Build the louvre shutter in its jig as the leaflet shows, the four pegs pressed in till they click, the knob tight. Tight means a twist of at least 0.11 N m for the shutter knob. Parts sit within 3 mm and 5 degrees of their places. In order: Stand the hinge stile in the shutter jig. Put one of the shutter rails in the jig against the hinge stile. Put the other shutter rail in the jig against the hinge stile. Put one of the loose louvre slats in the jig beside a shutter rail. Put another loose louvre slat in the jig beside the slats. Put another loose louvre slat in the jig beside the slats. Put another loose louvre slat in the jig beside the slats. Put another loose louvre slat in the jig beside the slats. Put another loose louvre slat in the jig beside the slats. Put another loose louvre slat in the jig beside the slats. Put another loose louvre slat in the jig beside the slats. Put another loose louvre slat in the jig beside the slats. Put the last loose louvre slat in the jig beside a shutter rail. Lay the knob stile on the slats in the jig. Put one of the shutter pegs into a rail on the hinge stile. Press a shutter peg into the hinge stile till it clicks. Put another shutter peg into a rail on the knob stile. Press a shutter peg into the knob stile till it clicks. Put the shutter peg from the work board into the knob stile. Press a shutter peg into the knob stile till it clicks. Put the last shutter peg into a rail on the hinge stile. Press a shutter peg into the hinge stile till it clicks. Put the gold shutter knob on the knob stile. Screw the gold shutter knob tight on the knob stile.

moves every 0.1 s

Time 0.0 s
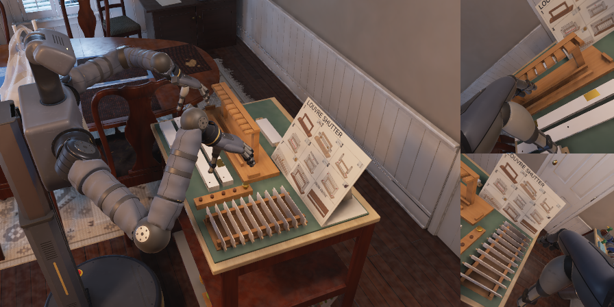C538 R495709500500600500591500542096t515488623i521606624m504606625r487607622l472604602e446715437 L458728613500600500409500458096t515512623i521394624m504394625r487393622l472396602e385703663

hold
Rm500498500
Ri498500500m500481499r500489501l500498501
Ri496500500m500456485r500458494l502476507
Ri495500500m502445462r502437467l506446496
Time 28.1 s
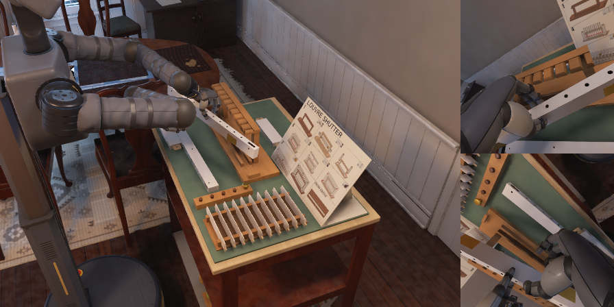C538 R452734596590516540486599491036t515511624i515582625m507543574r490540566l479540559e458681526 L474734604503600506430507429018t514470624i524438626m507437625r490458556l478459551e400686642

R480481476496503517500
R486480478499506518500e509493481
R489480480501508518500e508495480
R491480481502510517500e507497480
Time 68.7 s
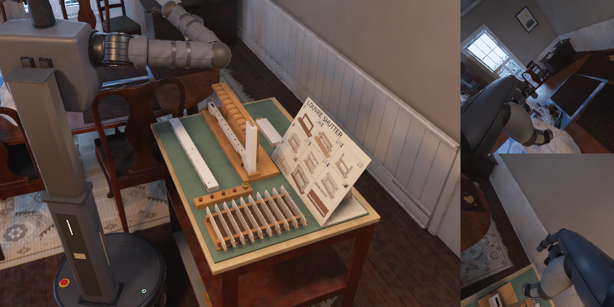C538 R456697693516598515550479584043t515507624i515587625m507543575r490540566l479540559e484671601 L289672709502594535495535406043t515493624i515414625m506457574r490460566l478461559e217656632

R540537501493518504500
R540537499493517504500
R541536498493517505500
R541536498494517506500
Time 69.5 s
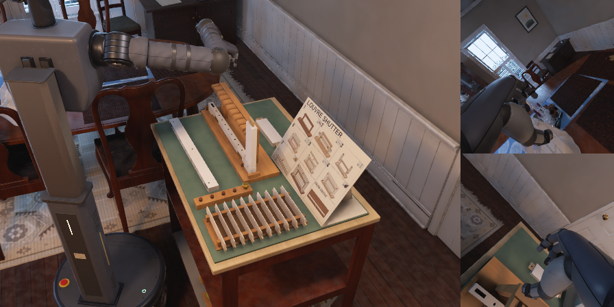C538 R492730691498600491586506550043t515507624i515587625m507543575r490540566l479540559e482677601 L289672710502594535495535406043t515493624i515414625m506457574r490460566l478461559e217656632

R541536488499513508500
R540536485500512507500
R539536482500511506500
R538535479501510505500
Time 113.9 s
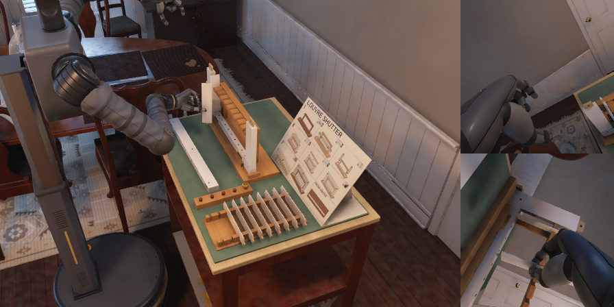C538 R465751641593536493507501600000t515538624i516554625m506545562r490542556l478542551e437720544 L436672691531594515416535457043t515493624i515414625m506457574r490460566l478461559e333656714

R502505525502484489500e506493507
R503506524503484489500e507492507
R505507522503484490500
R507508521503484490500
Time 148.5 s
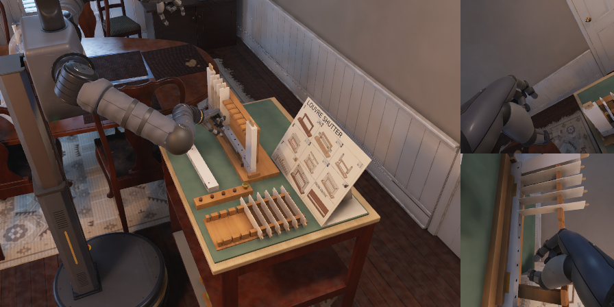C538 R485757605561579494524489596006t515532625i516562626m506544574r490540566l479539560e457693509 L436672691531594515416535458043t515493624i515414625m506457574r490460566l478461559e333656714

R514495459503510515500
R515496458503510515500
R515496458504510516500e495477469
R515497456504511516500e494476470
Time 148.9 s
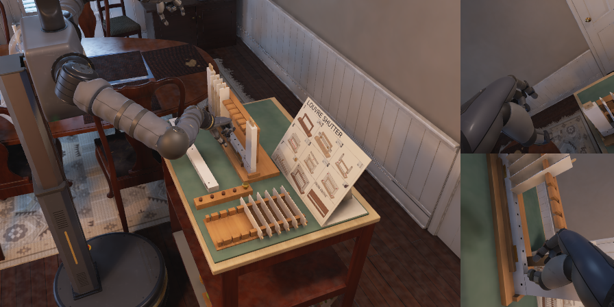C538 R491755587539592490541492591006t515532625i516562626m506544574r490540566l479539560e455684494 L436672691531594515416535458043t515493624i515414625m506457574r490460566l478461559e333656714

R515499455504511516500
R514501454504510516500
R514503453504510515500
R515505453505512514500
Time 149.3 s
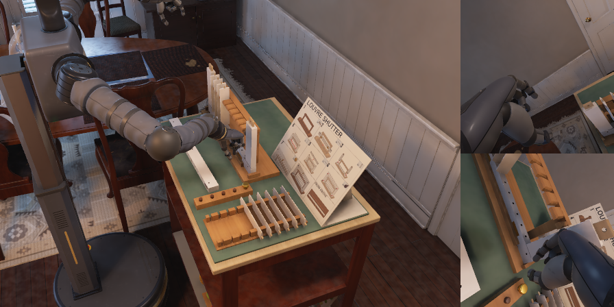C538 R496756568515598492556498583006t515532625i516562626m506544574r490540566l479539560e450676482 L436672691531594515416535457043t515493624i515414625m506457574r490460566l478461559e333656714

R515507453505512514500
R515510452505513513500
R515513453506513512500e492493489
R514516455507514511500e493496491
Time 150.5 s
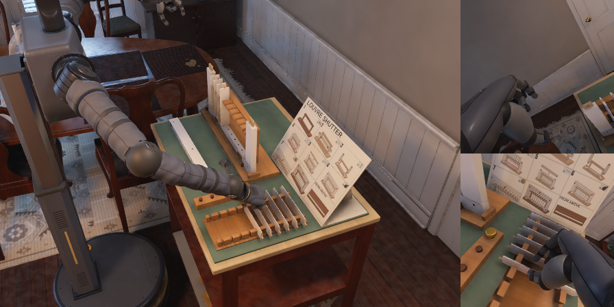C538 R511774524485594529592503539006t515532625i516562626m506544574r490540566l479539560e439681471 L436672690531594515416535458043t515493624i515414625m506457574r490460566l478461559e333656714

hold
hold
hold
hold
R500507500
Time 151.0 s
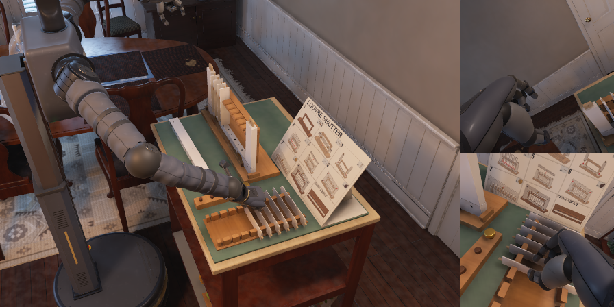C538 R511775524485594531593503537006t515532625i516562626m506544574r490540566l479539560e439681471 L436672691531594515416535458043t515493624i515414625m506457574r490460566l478461559e333656714

R499514501
R499516501
R500514500
R500511500
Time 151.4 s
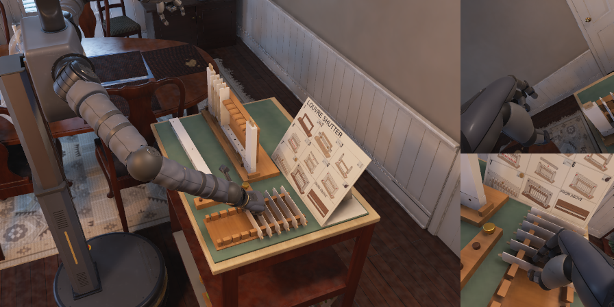C538 R511781524485594531593503537006t515532625i516562626m506544574r490540566l479539560e439686474 L436672691531594515416535458043t515493624i515414625m506457574r490460566l478461559e333656714

R500507500
R499504500
hold
hold
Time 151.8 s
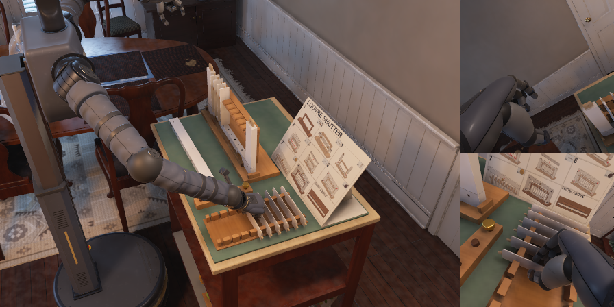C538 R510783524485594531593503537006t515532625i516562626m506544574r490540566l479539560e439688474 L436672691531594515416535458043t515493624i515414625m506457574r490460566l478461559e333656714

hold
Rt500506500i500495500
hold
Rt500506500i500495500
Rt500505500i501494500
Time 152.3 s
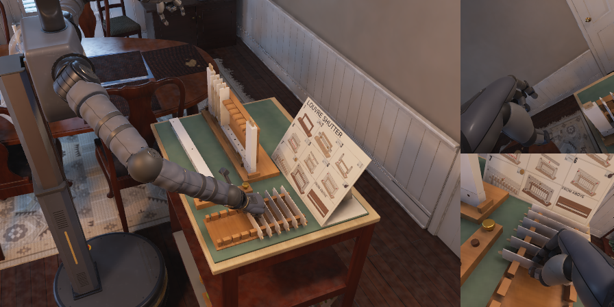C538 R510783524485594530593503537000t515537625i516558626m506544574r490540566l479539560e439688474 L436672691531594515416535458043t515493624i515414625m506457574r490460566l478461559e333656714

hold
Rt501506498i501494498m500500499l500500499
Rt501511495i502490495m500500497r500500497l500500498
Rt501515494i502486494l501500497
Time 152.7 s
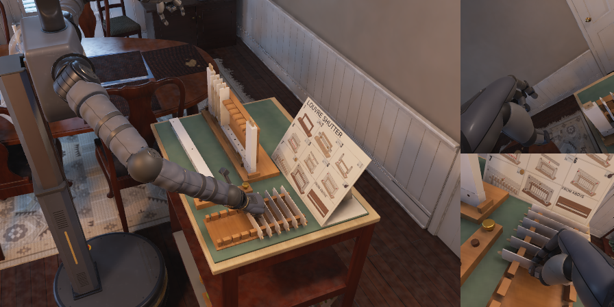C538 R510783524485594530593503537000t515539624i516556625m507544572r490540565l479539559e439688474 L436672691531594515416535458043t515493624i515414625m506457574r490460566l478461559e333656714

Rm500500497r500500497
Rt501514495m500500497r500500497l501501497
R500498500m500500497r500500497
R500495500m500500497r500500497l500500498
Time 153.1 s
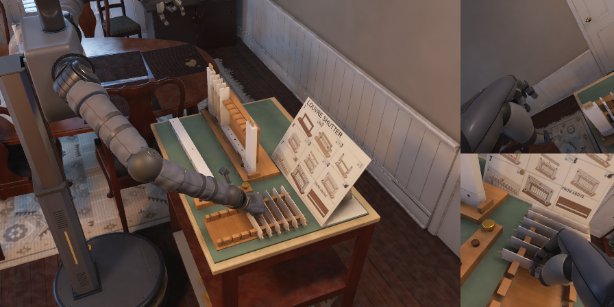C538 R510782524485594530593503537000t515539624i516556625m507544569r490540561l479540555e439688474 L436672691531594515416535458043t515493624i515414625m506457574r490460566l478461559e333656714

R500490500m500500497r500500497l500500498
R500485500
R500481500m500500497r500501497l500501498
R500476500e499480492
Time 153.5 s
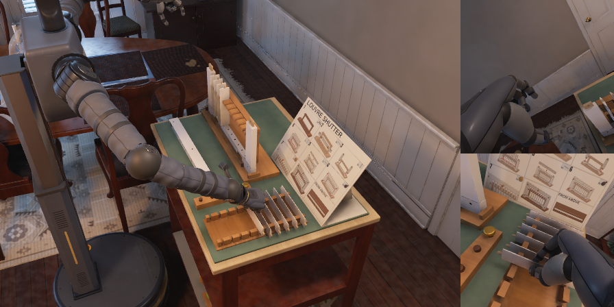C538 R511777524485594530593502537000t515539624i516556625m507544566r490540559l479540553e439683472 L436672691531594515416535458043t515493624i515414625m506457574r490460566l478461559e333656714

R498471506499497499500e502475493
R496467515495492496500t502514495m500501498r500501499l500501499e503473494
R493468522491487493500e504474496
R492471526490486492500e502479497
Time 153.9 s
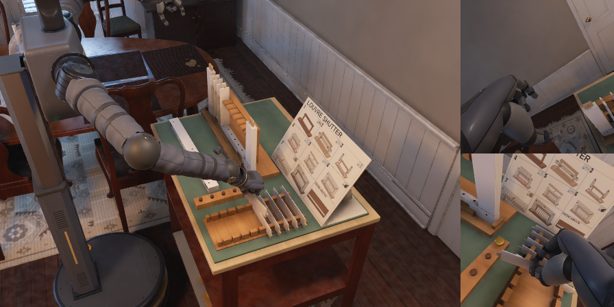C538 R509762530489597520587499549000t515539624i516556625m507545564r490541557l478541552e440672469 L436672691531594516416535458043t515493624i515414625m506457574r490460566l478461559e333656714

R491475527491486491500m500500499r499501499l500501499e501486498
R490478527492486490500e502490500
R489480528492487489500
R489482529492487489500r500502499
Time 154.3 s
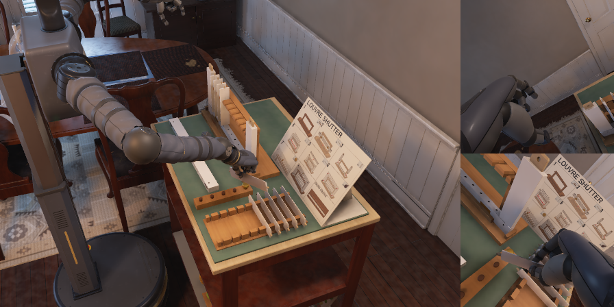C538 R504753542502600507575494566000t515539624i516556625m507545563r490542556l478542551e440667469 L436672691531594515416535458043t515493624i515414625m506457574r490460566l478461559e333656714

R489483529492488488500
R488484530493488487500
R487485531494488486500
R487487532494488486500
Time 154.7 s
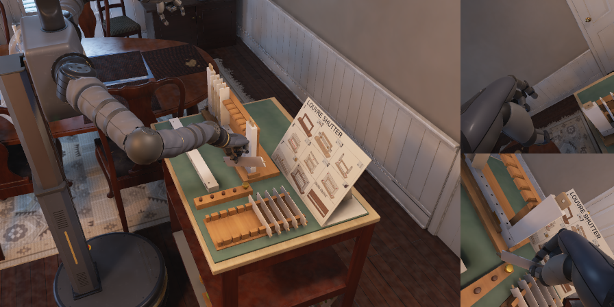C538 R500746554521598499560488579000t515539624i516556625m507545563r490543555l478542551e441669470 L436672691531594515416535458043t515493624i515414625m506457574r490460566l478461559e333656714

R487489533495489485500
R486491533496490485500
R485492534496490484500
R485494535496490484500
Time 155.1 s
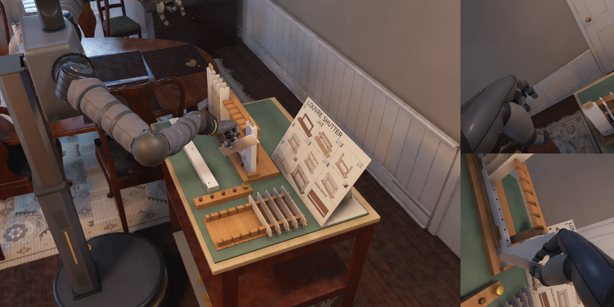C538 R494742569544590498543481588000t515539624i516556625m507545563r490543555l478542551e444674474 L436672691531594515416535458043t515493624i515414625m506457574r490460566l478461559e333656714

R484496536497490484500e511516518
R485498537498490483500e511518520
R485500538499491483500e510522523
R484502539499492483500e509526526
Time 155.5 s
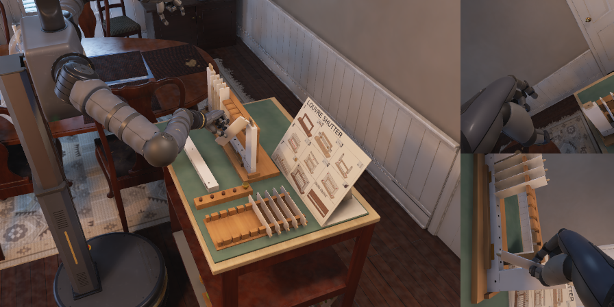C538 R488741585564577503525475593000t515539624i516556625m507545563r490543555l478542551e449682483 L436672691531594516416535457043t515493624i515414625m506457574r490460566l478461559e333656714

R484505540499491483500e508527529
R484508541500491483500e506528531
R485509542500492483500
R486511543500492482500
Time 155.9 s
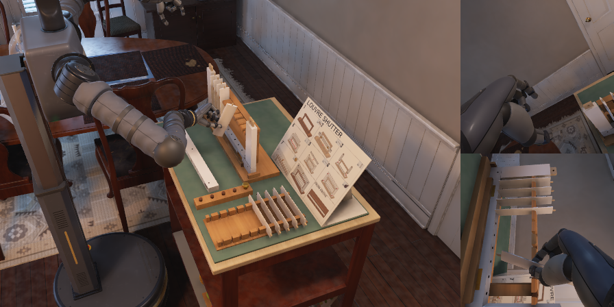C538 R482743604581558512507471596000t515539624i516556625m507545563r490543555l478542551e451694497 L436672691531594516416535457043t515493624i515414625m506457574r490460566l478461559e333656714

R488514542499491482500t503514495
R490515541499491483500e499523536
R492515539498491483500e499519536
R495516536497491483500e497516533
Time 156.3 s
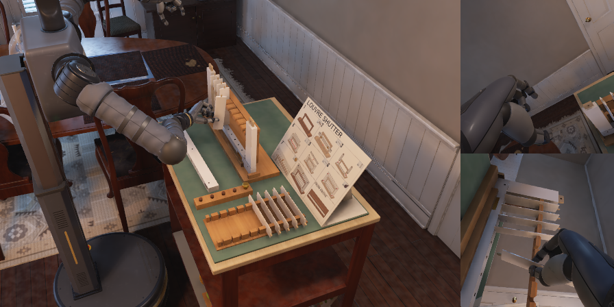C538 R478749622591536522487474596000t515539624i516556625m507545563r490543555l478542551e451705512 L436672691531594516416535457043t515493624i515414625m506457574r490460566l478461559e333656714

R498516530496491484500e497512529
R501514525496491484500e498508525
R504513520495491484500e500504521
R506511515495491485500
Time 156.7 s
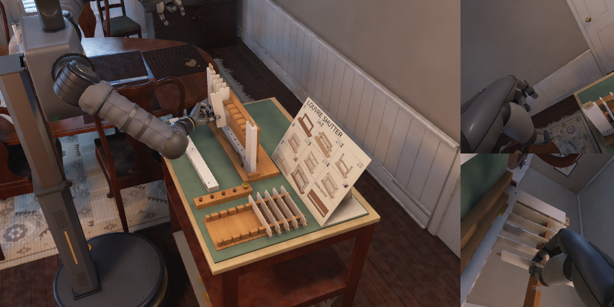C538 R479754633593515533469486594000t515539624i516556625m507545563r490543555l478542551e449709524 L436672691531594515416535457043t515493624i515414625m506457574r490460566l478461559e333656714

R508509510495492486500
R507506505495494489500
R505503502497496493500
R502501501499498497500
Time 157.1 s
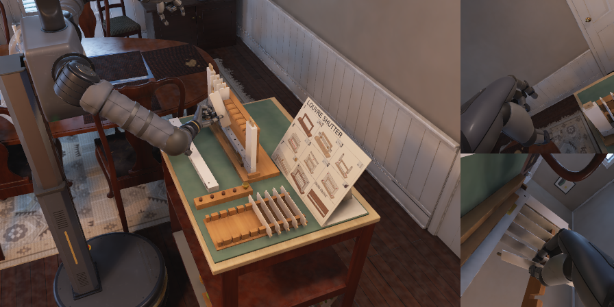C538 R482756635592503540460496592000t515539624i516556625m507545563r490543555l478542551e450708527 L436672691531594515416535458043t515493624i515414625m506457574r490460566l478461559e333656714

hold
hold
hold
R502502499499499502500
R504504499499498503500
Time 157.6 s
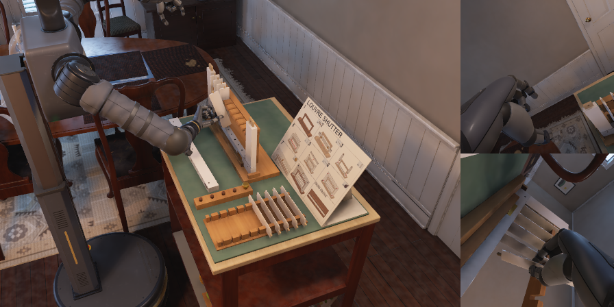C538 R482757635591504540460496591000t515539624i516556625m507545563r490543555l478542551e450708528 L436672691531594515416535457043t515493624i515414625m506457574r490460566l478461559e333656714

R503505499
R501505500499499502500
R502503501498500504500
R504501501498500506500
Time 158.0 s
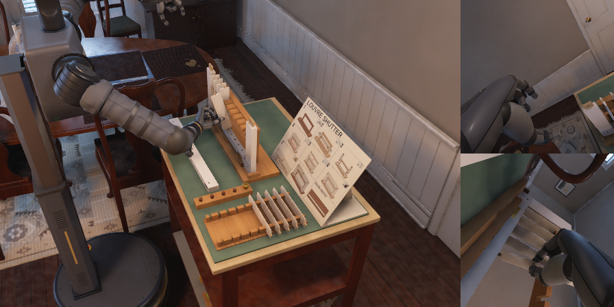C538 R483759635591509542459496591000t515539624i516556625m507545563r490543555l478542551e451707528 L436672691531594515416535457043t515493624i515414625m506457574r490460566l478461559e333656714

R503500501499500505500
hold
hold
hold
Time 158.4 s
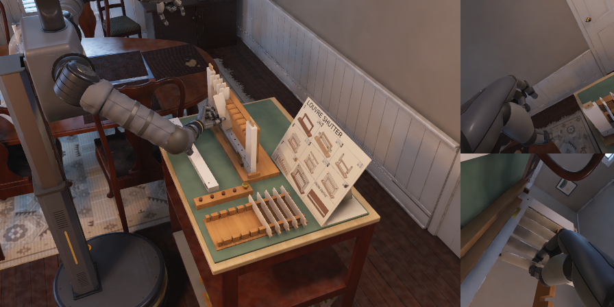C538 R484759636590513541459495591000t515539624i516556625m507545563r490543555l478542551e451707527 L436672691531594515416535457043t515493624i515414625m506457574r490460566l478461559e333656714

R503498501498500505500
R507498502496500511500
R508498503496499512500
R507499503496499511500e509486502
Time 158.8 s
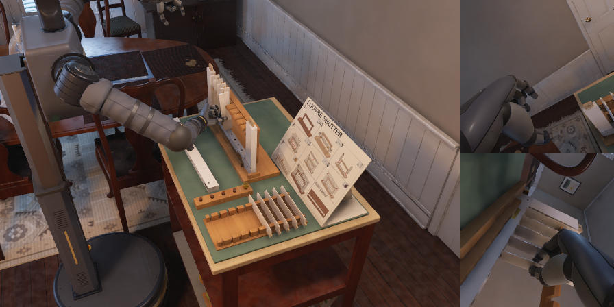C538 R486759636588526541459495591000t515539624i516556625m507545563r490543555l478542551e453704527 L436672691531594515416535457043t515493624i515414625m506457574r490460566l478461559e333656714

R505500502497500509500
R504500501498500506500
hold
R501500500499500501500
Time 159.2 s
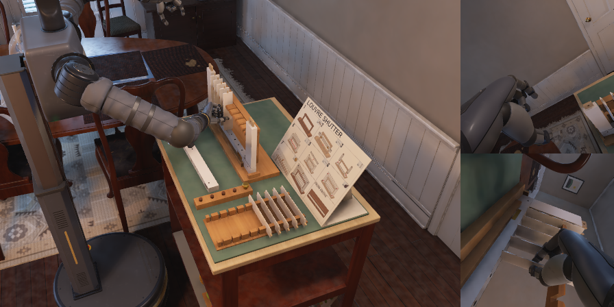C538 R488759637585535540459494591000t515539624i516556625m507545563r490543555l478542551e455700528 L436672691531594515416535458043t515493624i515414625m506457574r490460566l478461559e333656714

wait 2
Rt503510497i502489496
Rt501504499i501496499
Rt500499500i500501500
Rt500498500i500502500
Rt500497500i499503500
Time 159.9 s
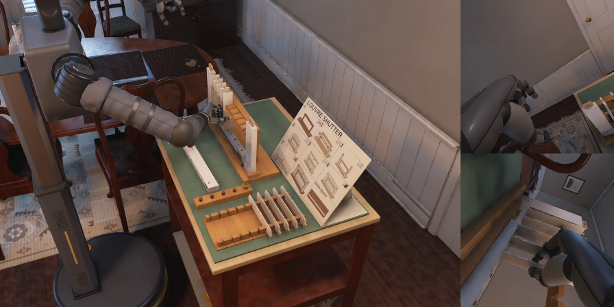C538 R488759637584535540459494591000t515537624i516557626m507545563r490543555l478542551e456700528 L436672691531594515416535457043t515493624i515414625m506457574r490460566l478461559e333656714

Rt500496500i499504500
Rt500495500i499504500m500498503r500498504l501498504
Rm500499503l500499503
Rm500499507r500498507l501498506
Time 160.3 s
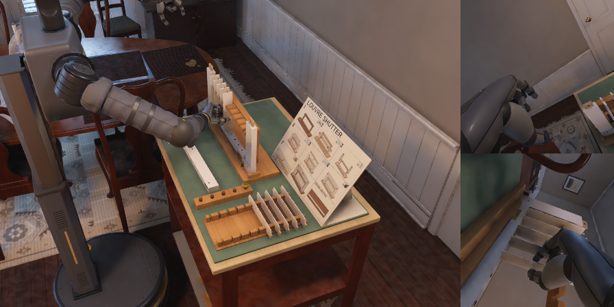C538 R488760637584536540459494591005t515532624i515562626m507544566r490541559l478541554e456700528 L436672691531594515416535457043t515493624i515414625m506457574r490460566l478461559e333656714

Rm500500504l500499503
R499500499r500500502l500500503
R496499498m499500502r500500502l500500502
R491499496r500500502
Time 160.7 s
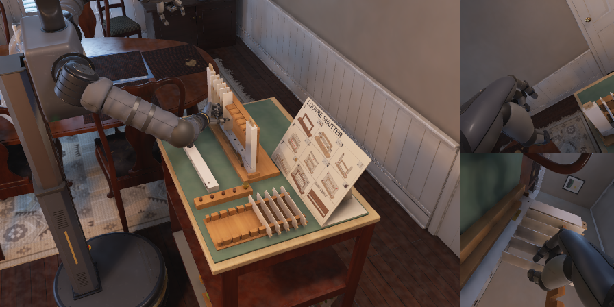C538 R487759637585535540459494591006t515532624i515562626m506543570r490541563l478540558e456700527 L436672691531594515416535457043t515493624i515414625m506457574r490460566l478461559e333656714

R484499494m500500502
R479499492500501501500m500500502r500500502l501500501
R483498493499507504500m500500502
R489497494498513508500m500500502r500499501
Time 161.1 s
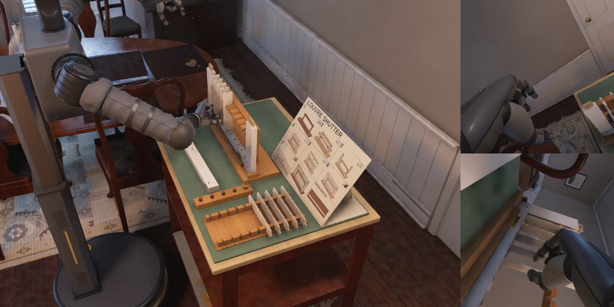C538 R479759633585539534466493594006t515532624i515562626m506543572r490541566l479540559e455700525 L436672690531594515416535458043t515493624i515414625m506457574r490460566l478461559e333656714

R492496492498514511500m500500502l500499501e504494504
R493496487500514513500e504494499
R495495482501514514500
R496494478502513514500
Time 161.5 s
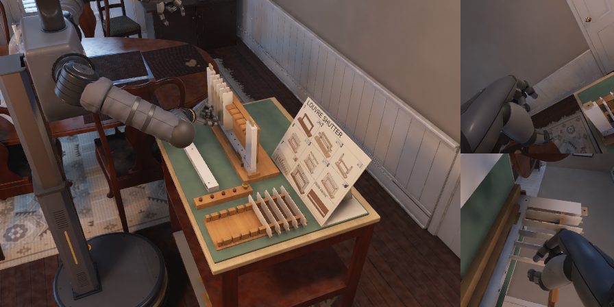C538 R477758626581556516488489599006t515532624i515562626m506543574r490540566l478539560e457698524 L436672691531594515416535457043t515493624i515414625m506457574r490460566l478461559e333656714

R499494475502513514500
R501495472502512514500
R504494469503512515500
R507495466502511516500e501485473
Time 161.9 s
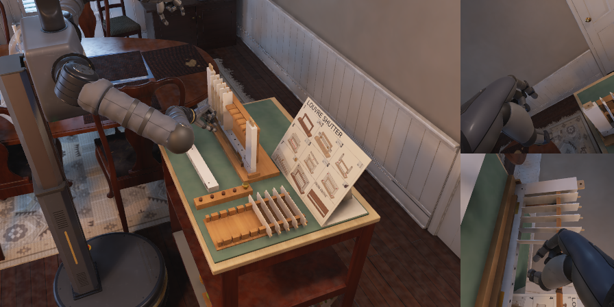C538 R477756613569573505509485599006t515532624i515562626m506543574r490540566l478539560e457695514 L436672691531594515416535458043t515493624i515414625m506457574r490460566l478461559e333656714

R511497464502511515500e501482472
R513498463501511515500
R516498462501511516500
R519499461501511516500
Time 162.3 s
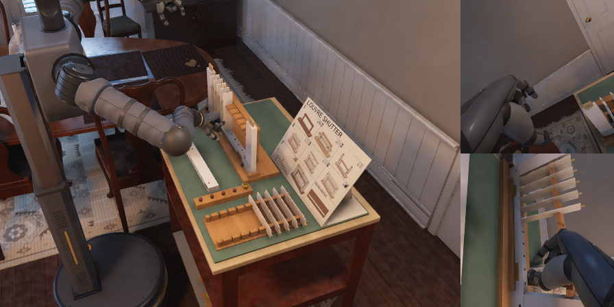C538 R483756597550587496528488595006t515532624i515562626m506543574r490540566l478539560e457688502 L436672691531594515416535458043t515493624i515414625m506457574r490460566l478461559e333656714

R521500460500511515500
R523502459500511515500e496478476
R525502458500512515500e496478479
R526503458501513515500e496479482
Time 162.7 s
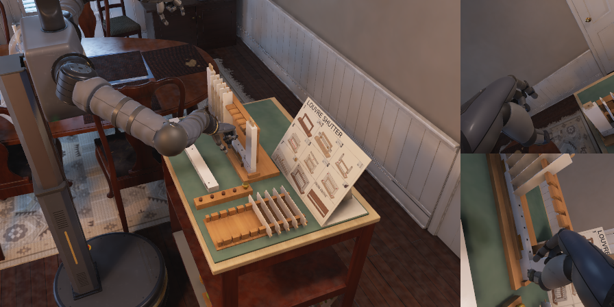C538 R492757579528595490546496589006t515532624i515562626m506543574r490540566l478539560e455679491 L436672691531594515416535458043t515493624i515414625m506457574r490460566l478461559e333656714

R526504458501513514500
R526505457502514513500
R526506457503514513500
R525507458504514512500
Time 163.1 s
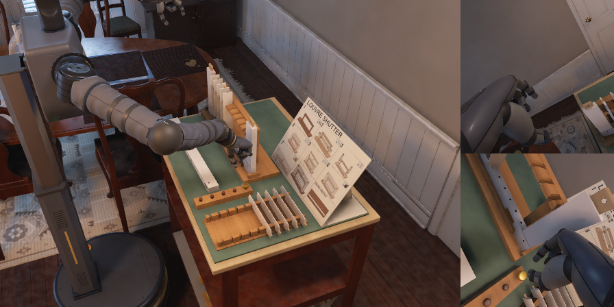C538 R503759560506599490563504578006t515532624i515562626m506543574r490540566l478539560e452672484 L436672691531594515416535458043t515493624i515414625m506457574r490460566l478461559e333656714

R524507458505515511500
R523508458506515511500
R521509459508515509500
R518510462509515508500
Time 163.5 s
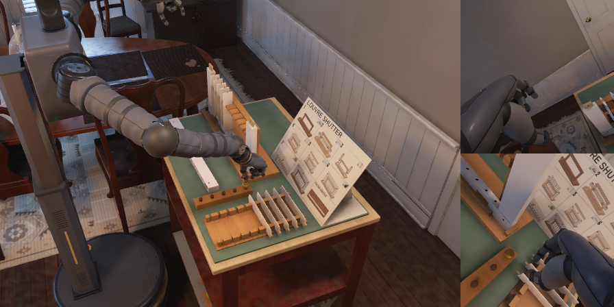C538 R512763543490600500578507562006t515532624i515562626m506543574r490540566l478539560e450671481 L436672691531594515416535458043t515493624i515414625m506457574r490460566l478461559e333656714

R515512463510515507500
R513513466511514506500
R510516470512514504500
R507518476512513503500
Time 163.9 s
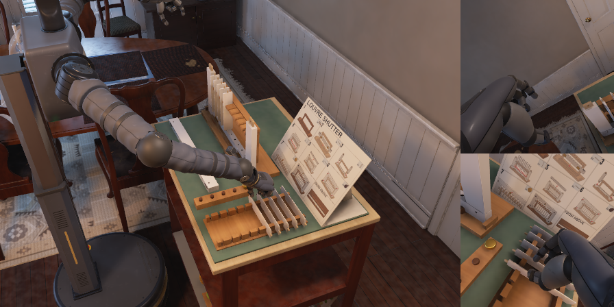C538 R517768531484597517588506548006t515532624i515562626m506543574r490540566l478539560e446677478 L436672691531594515416535458043t515493624i515414625m506457574r490460566l478461559e333656714

R504518483511511502500
R501516491509508501500
R500510496504505500500
hold
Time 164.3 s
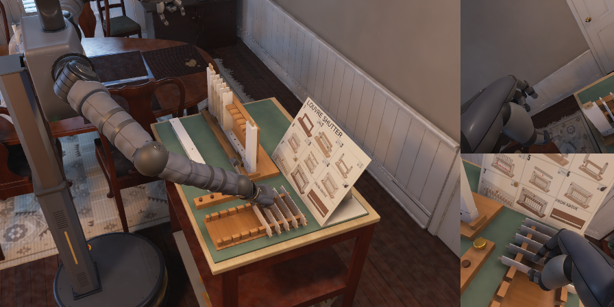C538 R518775526485594531593503537006t515532624i515562626m506543574r490540566l478539560e443685477 L436672690531594515416535458043t515493624i515414625m506457574r490460566l478461559e333656714

hold
hold
R499507501
R499513502501499499500
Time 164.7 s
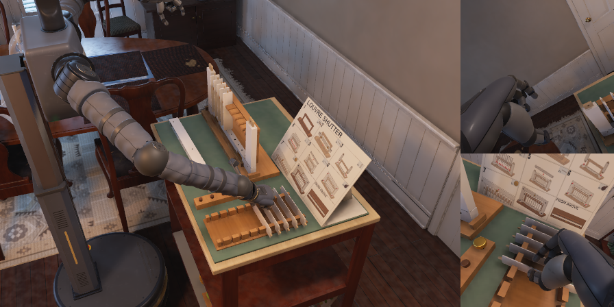C538 R518777527485594531593503537006t515532624i515562626m506543574r490540566l478539560e443685478 L436672691531594515416535458043t515493624i515414625m506457574r490460566l478461559e333656714

R499516501
R500514500500500500500e502509507
R500511500e503505506
R501507500
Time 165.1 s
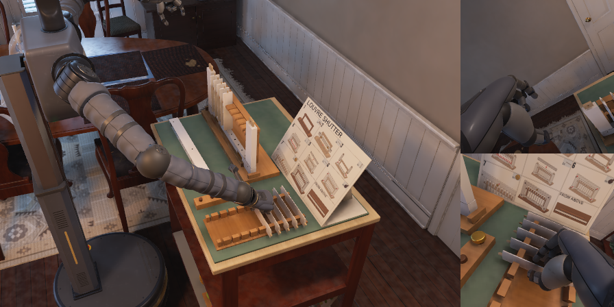C538 R518782527485594531593502538006t515532624i515562626m506543574r490540566l478539560e443690480 L436672691531594515416535458043t515493624i515414625m506457574r490460566l478461559e333656714

R499504500
hold
hold
hold
Rt500504500i500495500
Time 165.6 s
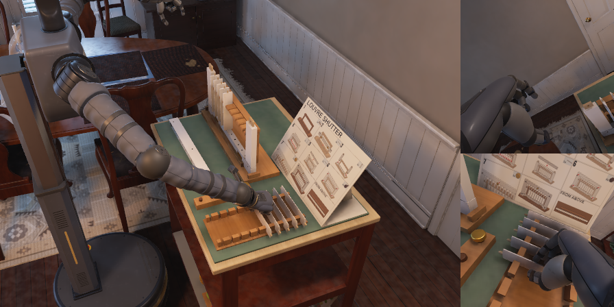C538 R518783527485594531593502537006t515532624i515562626m506543574r490540566l478539560e443690481 L436672691531594515416535458043t515493624i515414625m506457574r490460566l478461559e333656714

Rt500505500i501494500
Rt500505500i501494500
Rt500505500i501493500
R500500500t500505500i501494500
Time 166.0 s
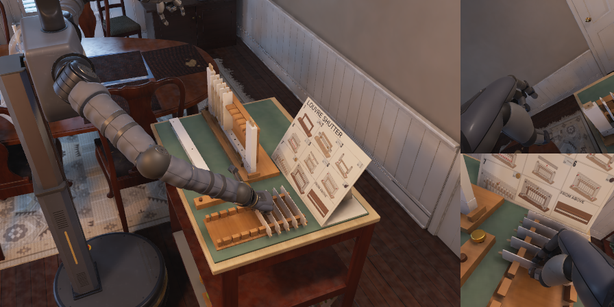C538 R518783527485594531593502537000t515537625i516556627m506543574r490540566l478539560e443690481 L436672691531594515416535458043t515493624i515414625m506457574r490460566l478461559e333656714

Rt500502499i500496498
Rt501507497i501491496m500500499r500500499l500501499
Rt501513495i502487494m500500497r500500497l501500497
Rt502516494i503487494l501501497
